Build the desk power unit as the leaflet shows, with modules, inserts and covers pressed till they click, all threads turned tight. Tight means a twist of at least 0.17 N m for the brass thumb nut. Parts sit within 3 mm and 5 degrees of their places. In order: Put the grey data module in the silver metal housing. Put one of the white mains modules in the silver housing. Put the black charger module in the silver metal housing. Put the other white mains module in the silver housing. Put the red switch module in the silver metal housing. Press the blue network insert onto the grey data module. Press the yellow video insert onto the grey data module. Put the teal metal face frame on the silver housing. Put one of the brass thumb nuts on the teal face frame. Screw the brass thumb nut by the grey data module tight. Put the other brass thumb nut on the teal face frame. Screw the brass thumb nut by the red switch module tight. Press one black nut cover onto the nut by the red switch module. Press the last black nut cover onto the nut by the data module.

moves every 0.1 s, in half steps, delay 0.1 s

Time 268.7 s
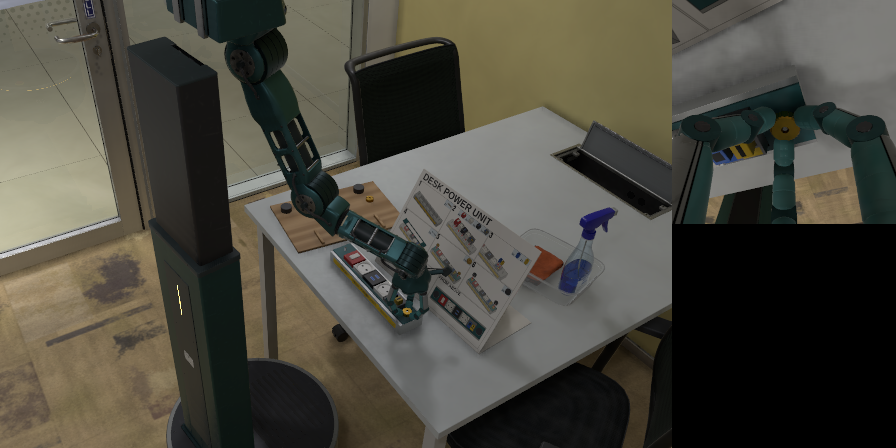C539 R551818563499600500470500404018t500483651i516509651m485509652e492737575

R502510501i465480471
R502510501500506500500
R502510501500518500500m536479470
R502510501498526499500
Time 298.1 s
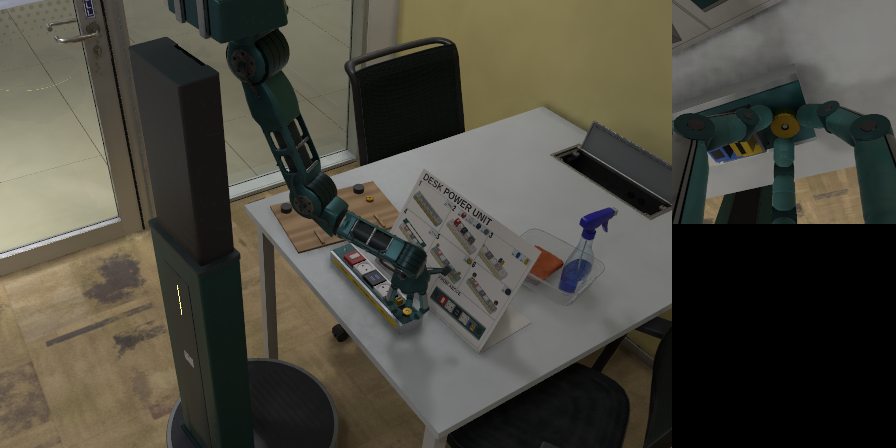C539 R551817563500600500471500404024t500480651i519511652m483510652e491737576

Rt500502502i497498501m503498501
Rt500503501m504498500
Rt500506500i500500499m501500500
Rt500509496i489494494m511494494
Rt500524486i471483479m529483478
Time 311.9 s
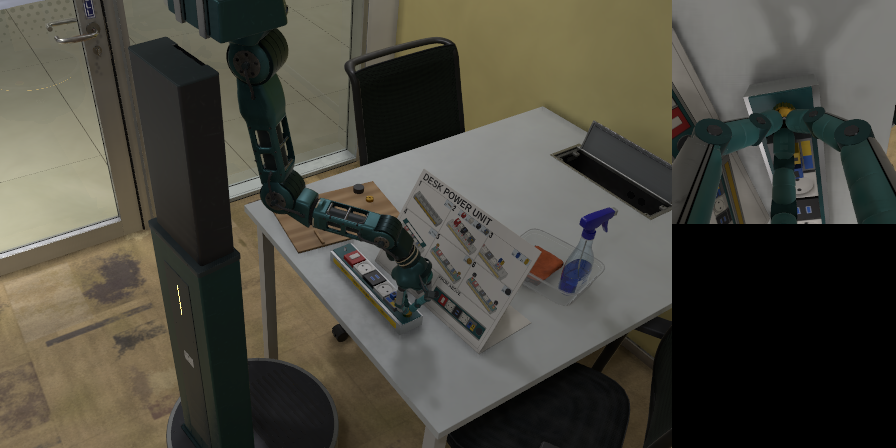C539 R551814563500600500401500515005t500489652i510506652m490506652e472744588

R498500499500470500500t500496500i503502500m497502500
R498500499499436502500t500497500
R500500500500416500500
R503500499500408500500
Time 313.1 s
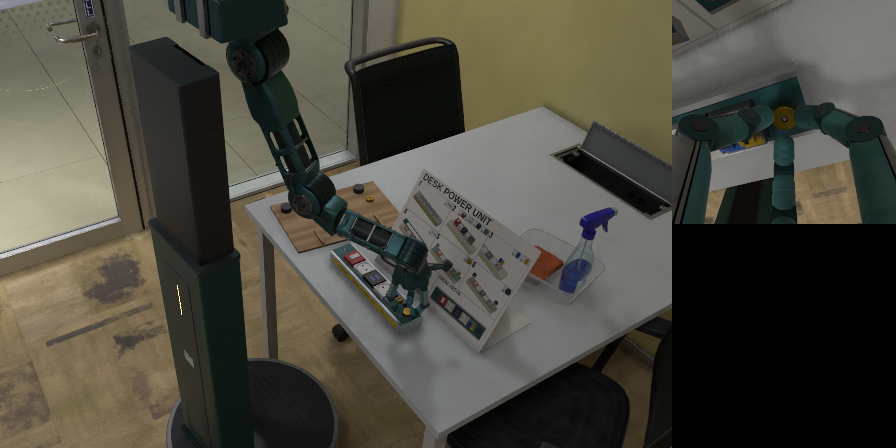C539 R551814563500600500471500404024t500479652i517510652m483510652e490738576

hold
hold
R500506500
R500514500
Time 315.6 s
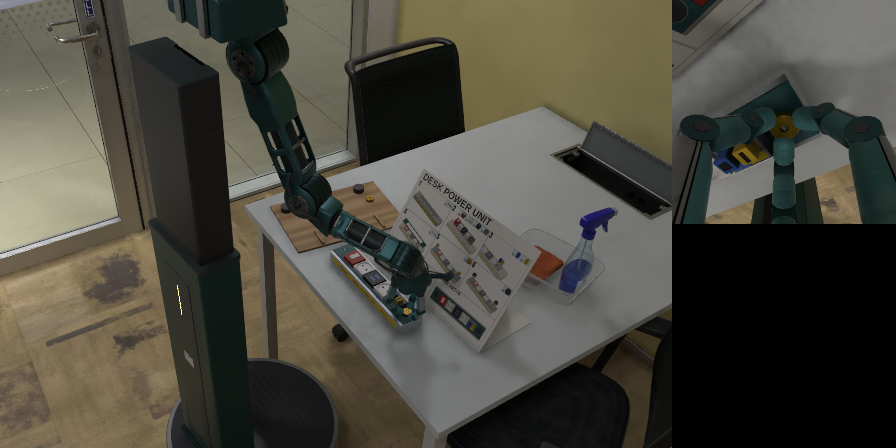C539 R551818563499600500449500414017t500483651i515508651m486508651e488739577

R498500499498530499500
R500500500498520499500
R500500500500510500500
hold
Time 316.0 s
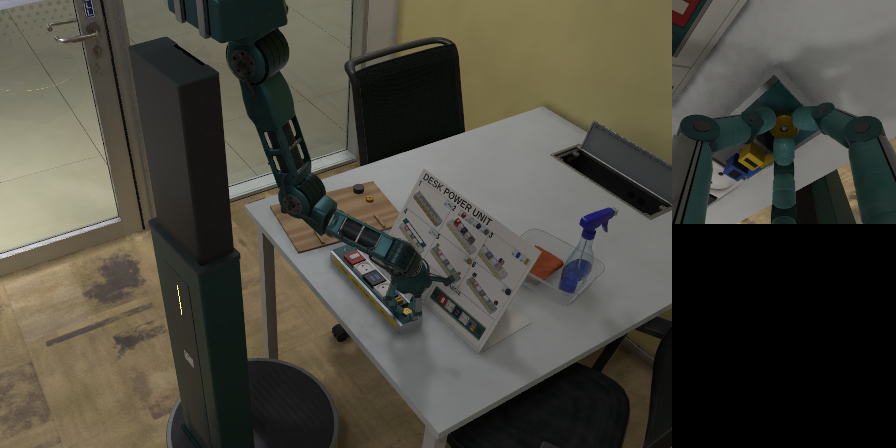C539 R551818563500600500435500424017t500483651i515509651m486508651e484740579

hold
Rt500527483i466481473m534481473
Rt500509496i488494494m511494494
Rt500499500i500500501m500500501
Rt500499500i501500500m499500500
Rt500499500i501501500m499501500
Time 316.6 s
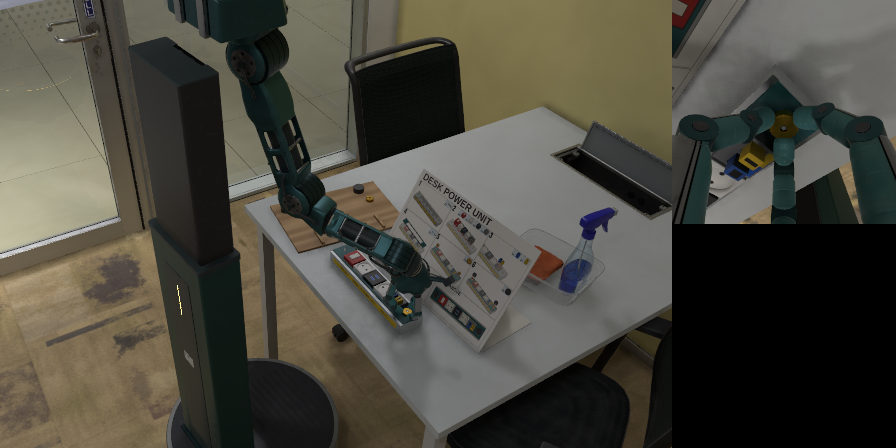C539 R551817563500600500434500425019t500482651i516509652m485509652e484740580

Rt500499499i501501499m499501499
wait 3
Ri501501500
hold
hold
R500498500500476500500
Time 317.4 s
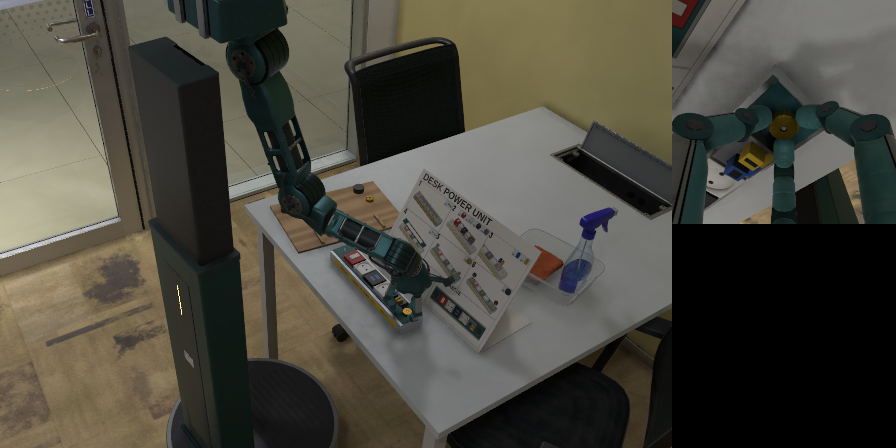C539 R551818563500600500434500425024t500480651i518510651m483510651e484740579

R500496500500452500500
R500496500500444500500
R500496500500448500500i499500500
R500500500500466500500
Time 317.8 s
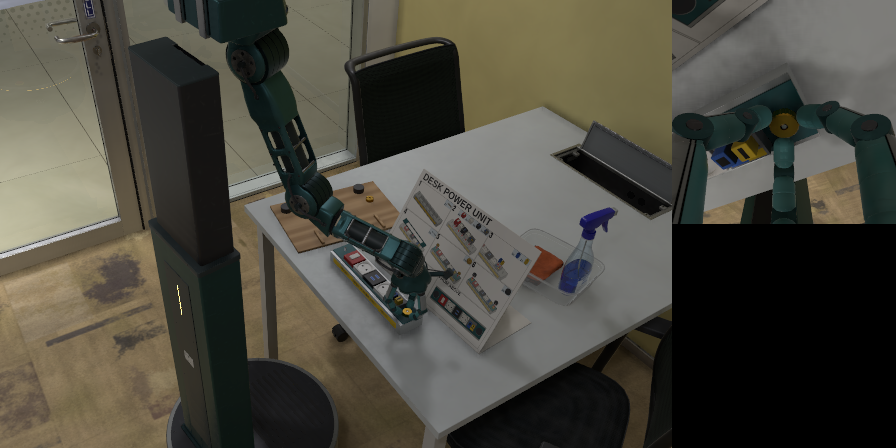C539 R551817563500600500461500408024t500479651i518511651m483510651e488739577

R500504500
R500504500t500501500
Rt500499501i500500501m500500501
Rt500501501i498499501m502499501
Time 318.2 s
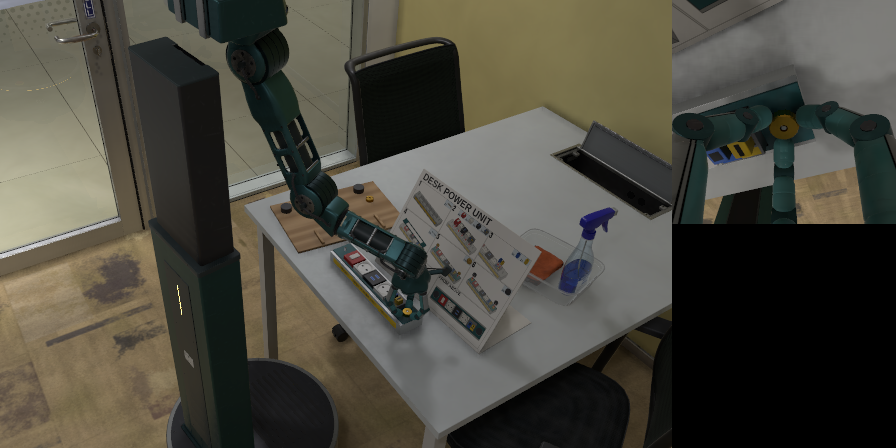C539 R551817563500600500471500404024t500480651i518510651m483510651e491737576

Rt500502501
Rt500503501i497498501m503498501
Rt500499500i499500500m501500500
Rt500514493i481489489m519489489
Rt500529482i465480471m535480471
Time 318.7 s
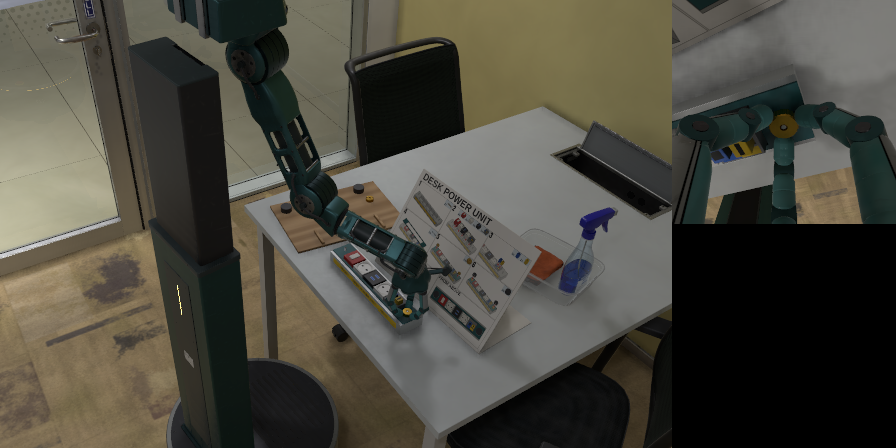C539 R551817563500600500470500404022t500480653i517510653m484509653e491737576

Rt500537473i457475455m543475455
hold
Ri458476457m542476457
Ri458476458
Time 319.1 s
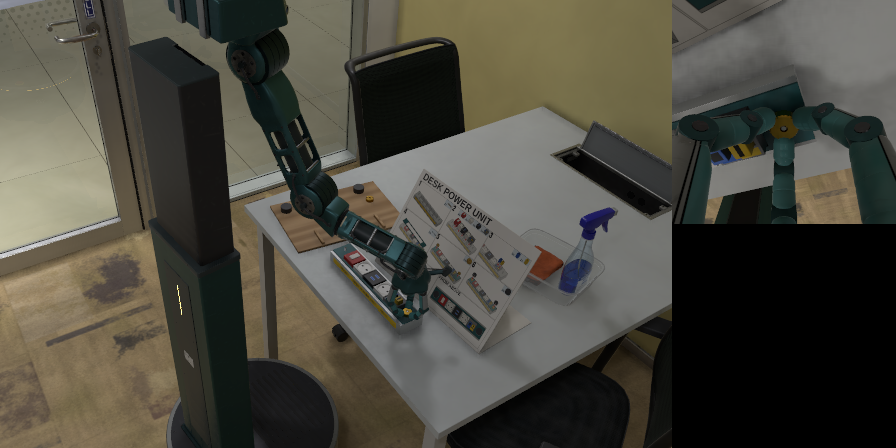C539 R551818563500600500471500404017t500483650i515508651m486508651e491737576

R500500500500510500500
R500500500500522500500
R500500500500528500500
R500500500500528500500
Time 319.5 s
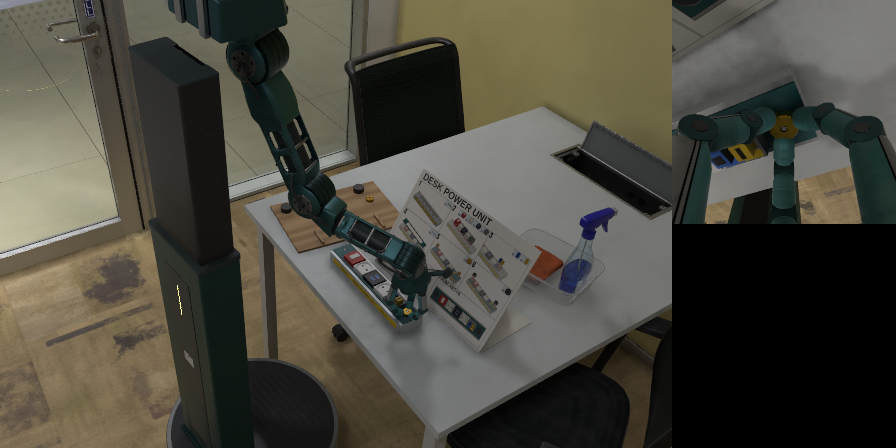C539 R551818563500600500461500408017t500483650i515508651m486508651e490738576

R500500500500526500500
R500498500500524500500
R500498500500516500500
hold
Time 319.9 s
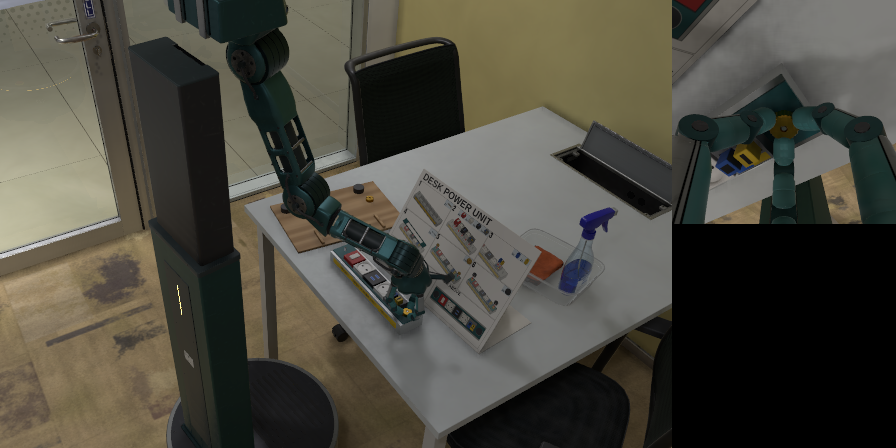C539 R551818563499600500445500416017t500483650i515508651m486508651e487739578

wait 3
R498498499
hold
hold
Rt500519490i475486483m525486483
Rt500499500i499500500m501500500
Ri501500500m499500500
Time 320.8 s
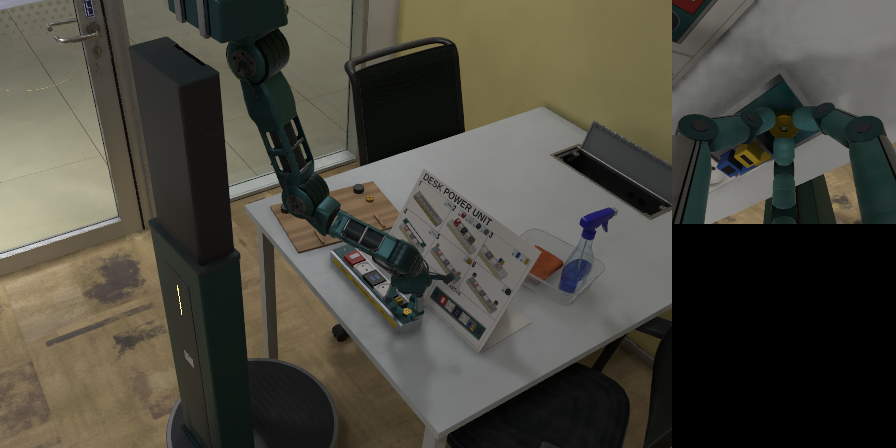C539 R551818563499600500444500417018t500482651i515509651m486508651e486740578

Rt500499500m499501500
Rt500500499i500500499
hold
hold
Rm500500499
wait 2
R500496500500484500500
R500494500500468500500
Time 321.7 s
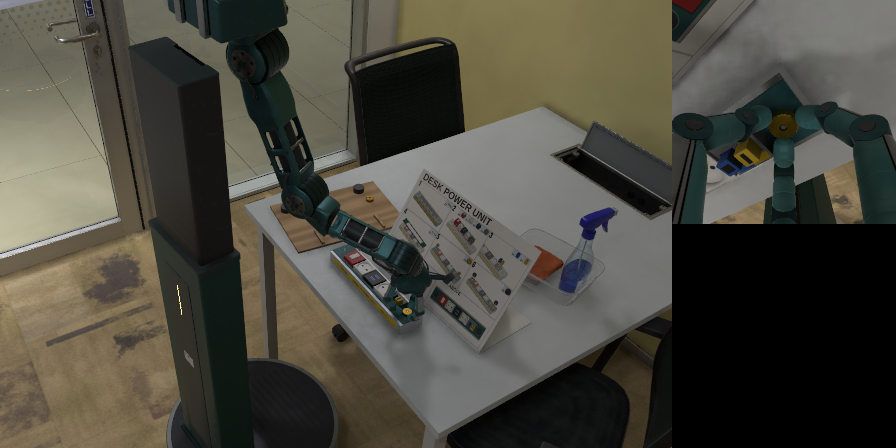C539 R551818563499600500444500417023t500480651i517510651m484509651e486740578

R500494500500460500500
R500496500500462500500
R500502500500476500500t500502500
R500506500
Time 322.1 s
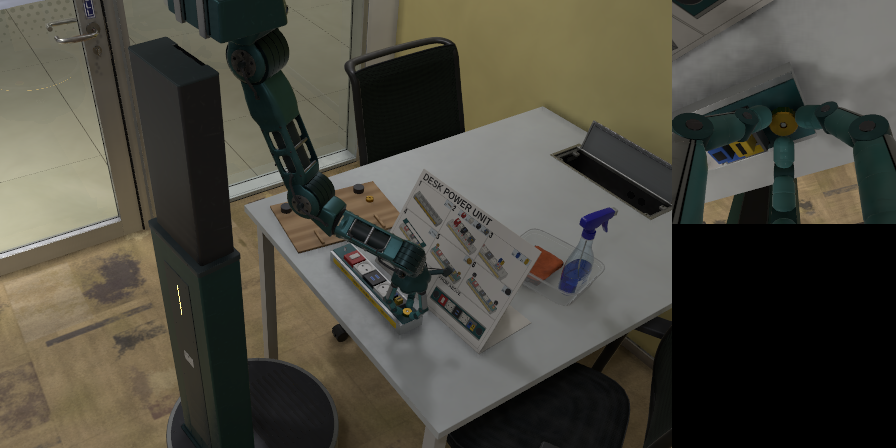C539 R551816563500600500467499406023t500480651i517510651m484509651e490738576

Rt500502499
Rt500504499i494496498m506497498
Rt500519490i475486484m524486484
Rt500532480i462478467m538478467
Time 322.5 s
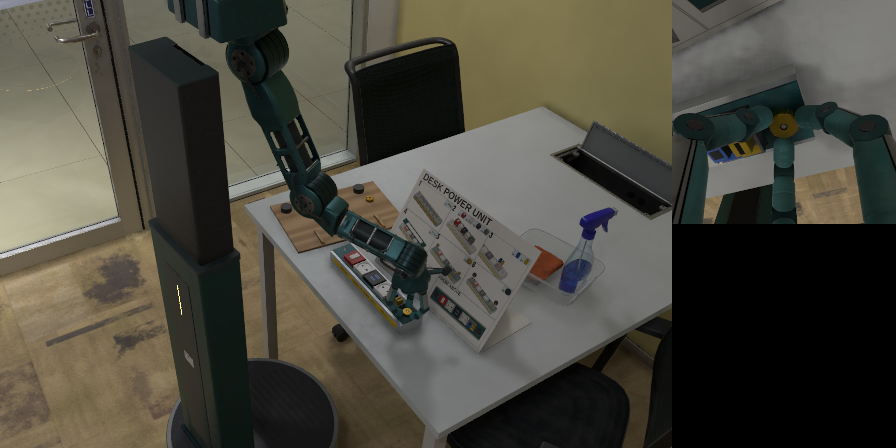C539 R551817563500600500471499404021t500481651i516509651m484509651e491737576

Rt500535475i459476459m540477460
Ri460477460m539478462
Rt500528480i464479464m535480464
Rt500529479i463479463m536479463
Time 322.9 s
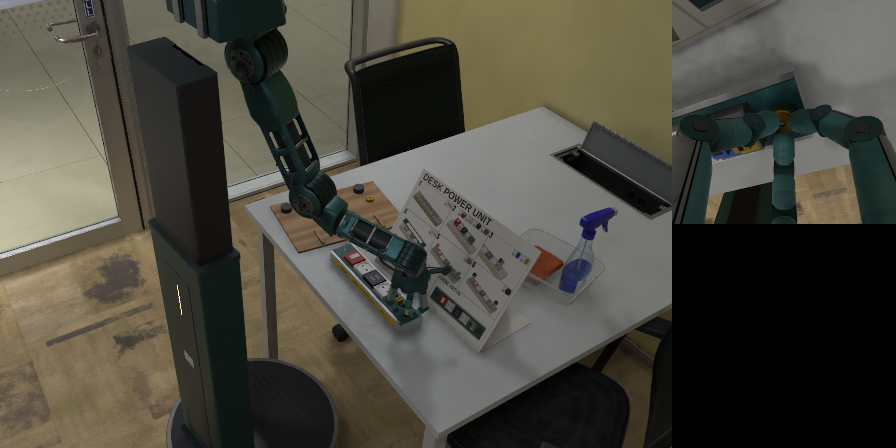C539 R551816563500600499470500404010t500486648i512507649m489506648e491737576

R501508503502510501500
R501508503500522500500
R501508503500530500500
R501508503500530500500
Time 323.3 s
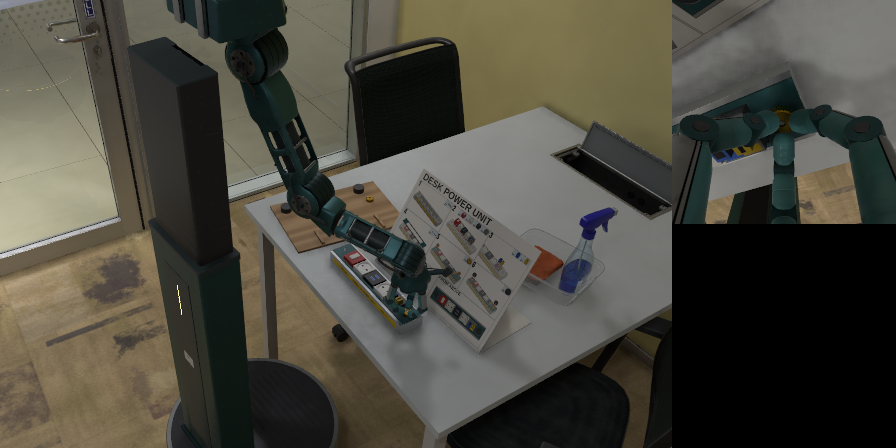C539 R551816563500600500461500408010t500486648i512507649m489506649e490738576

R501508503500530500500
R501508503500530500500
R501508503500528500500
R501508503500526500500
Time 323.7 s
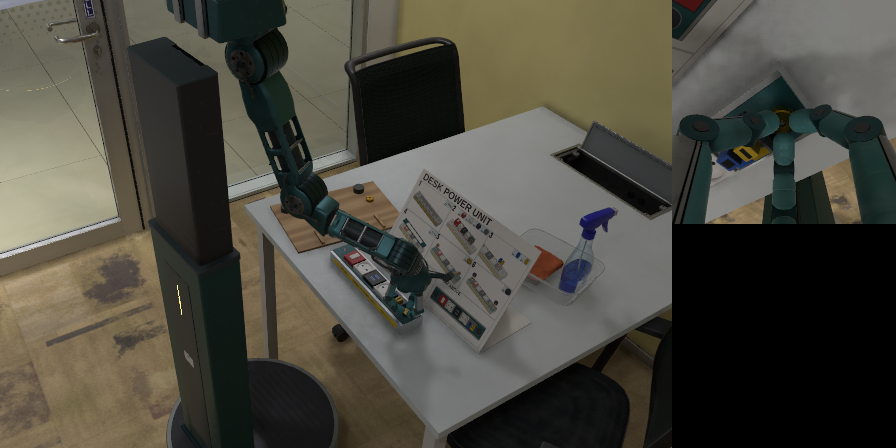C539 R551816563500600500442500418010t500486648i512507649m489506649e486740578

R501508503500518500500
hold
hold
R502502501
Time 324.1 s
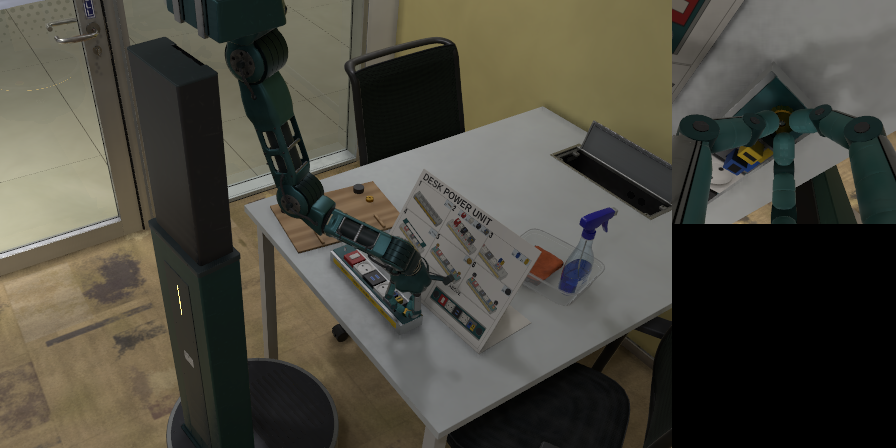C539 R551816563500600500434500424011t500486648i512507649m489507649e483740580

hold
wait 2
R500500500
hold
hold
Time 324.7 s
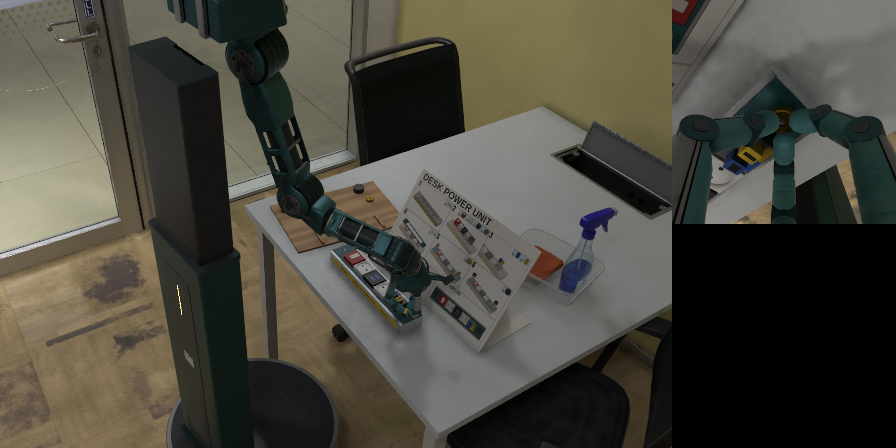C539 R551816563500600500434500424011t500486648i512507649m489507649e483741580

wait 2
Rt500526482i466480468m533481469
Rt500512494i481489488m518490488
Rt500496502i501501501m498501501
Rt500491504i508504503m491505504
Rt500489504i509505503m489506504
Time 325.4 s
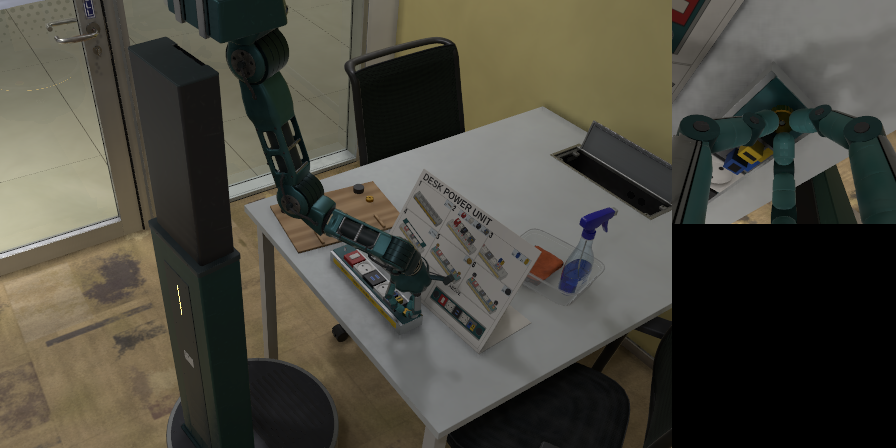C539 R551816563500600500434500424011t500486649i512507649m488507649e483741580

Rt500488504i509505503
Rt500489504i503502501m497502501
R502504501500486500500t500497501
R502504501500464500500t500502500
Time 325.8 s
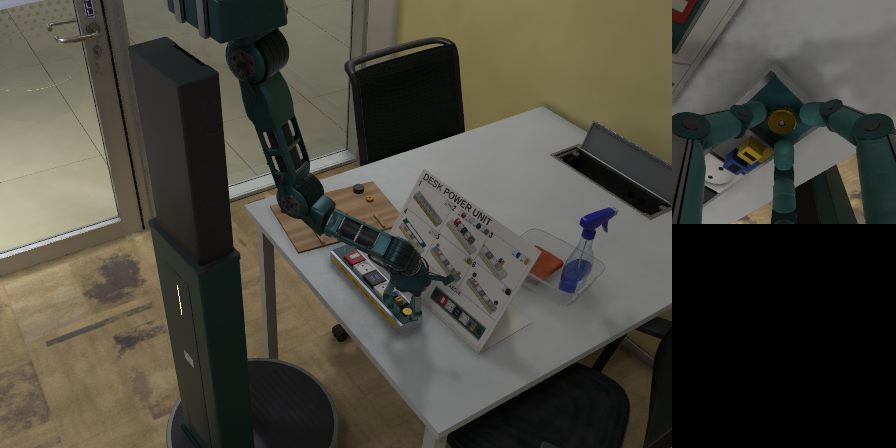C539 R551816563500600500435500424034t500473653i521512652m479512653e483741580

R502502501500448500500t500504499
R500500500500442500500
R500500500502456501500
R502504501
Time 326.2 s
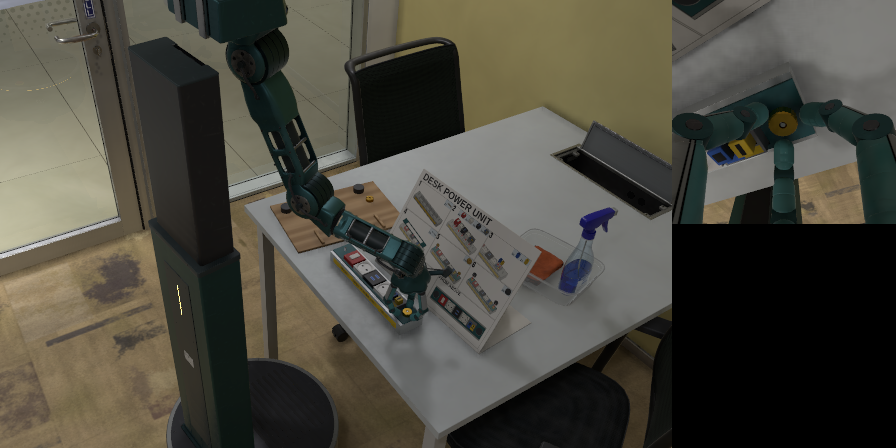C539 R551817563500600500467500406031t500476653i521512652m479512653e489738577

R500506500499496502500
Rt500501500m501499500
Rt500505500i496498500m505497500
hold
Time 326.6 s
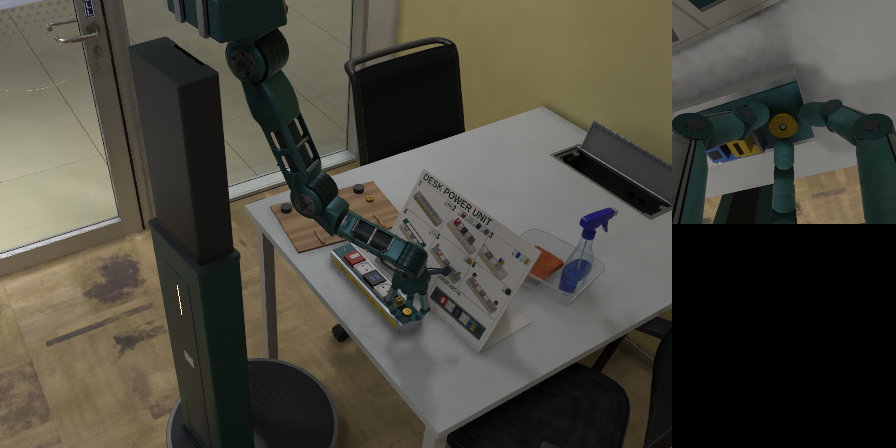C539 R551817563500600500471500404030t500477653i521512652m480512653e491737575

Rt500505500i496498500m505497500
Rt500500499i496497500m505497500
Rt500501500i499500500m501499500
Rt500518491i479488487m521488487
Rt500533480i464479470m536479469
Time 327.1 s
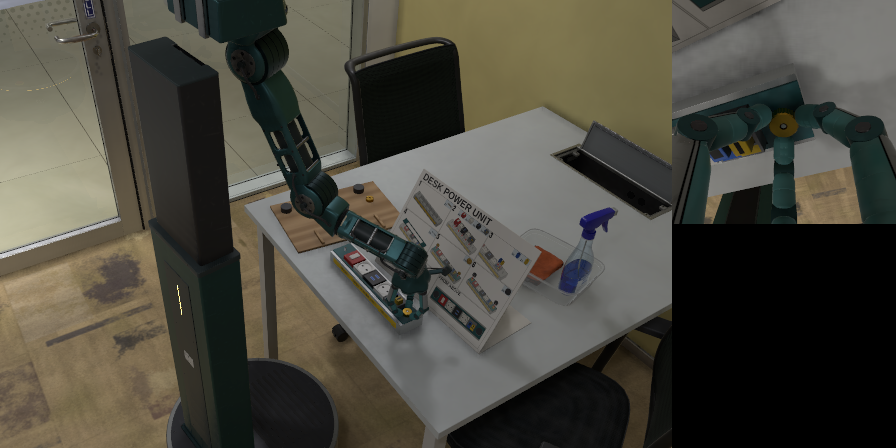C539 R551817563500600500471500404022t500480653i517510653m484509653e491737575

Rt500540470i456475455m544475454
Rt500539471i457475456
Rt500538472i458475457m542475456
R498500499500508500500
